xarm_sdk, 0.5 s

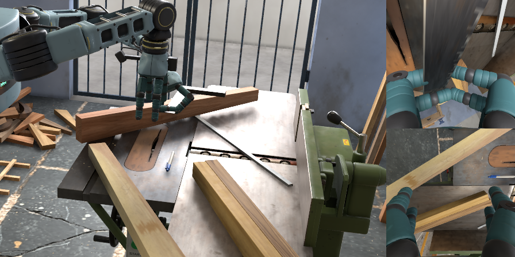R 529 -141 264, 0 0 -100, 0 100 0, 112, tips 19 -66 131, 19 66 131, -19 66 131, -19 -66 131. L 562 181 115, 45 -41 -80, 89 19 41, 0, tips 19 5 107, 19 -5 108, -19 -4 106, -19 5 107. Camera 744 -1552 818, -7 92 -39, 99 11 8
right.set_servo_cartesian([528.8, -140.6, 264.0, -180.0, -0.1, 179.9])
right.set_gripper_position(850)
right.move_thumb(18.6, -65.8, 131.2)
right.move_index(18.6, 65.7, 131.2)
right.move_middle(-18.6, 65.7, 131.2)
right.move_ring(-18.6, -65.7, 131.2)
left.set_servo_cartesian([562.0, 180.7, 114.8, 152.9, 26.7, 88.9])
left.set_gripper_position(0)
left.move_thumb(18.6, 4.5, 107.2)
left.move_index(18.6, -4.9, 108.1)
left.move_middle(-18.6, -4.2, 105.8)
left.move_ring(-18.6, 4.8, 107.3)

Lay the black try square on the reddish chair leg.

right.set_servo_cartesian([528.7, -140.8, 264.0, -179.9, -0.1, 179.9])
left.set_servo_cartesian([575.7, 277.5, 94.4, 152.4, 24.8, 111.1])
left.move_thumb(18.6, -6.8, 97.4)
left.move_index(18.6, 12.4, 89.5)
left.move_middle(-18.6, 12.4, 90.9)
left.move_ring(-18.6, -13.2, 89.2)
